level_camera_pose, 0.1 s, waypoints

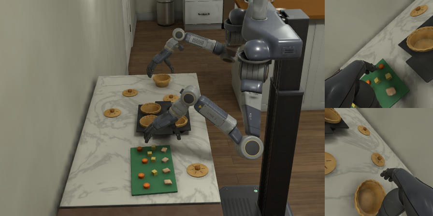R -38 955 2061, 0 100 0, -94 0 -35, 96, tips 15 -19 119, 21 113 120, 4 114 122, -13 114 118, -28 111 97. L -28 942 1408, 0 100 0, 100 0 -7, 96, tips 15 18 120, 21 -107 123, 4 -112 122, -13 -112 118, -29 -109 99. Base. Camera 1021, -2 49 87, 100 3 0
R491739765500600500406500465096t500500500i500500500m500500500r500500500l500500500 L493736602500600500600500493096t500500500i500500500m500500500r500500500l500500500 B500500500

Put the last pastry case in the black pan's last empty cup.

R491739765500600500406500466096i500500499m500500499l500500501 L493735602500600500600500492096i499497498m500508500r500504501
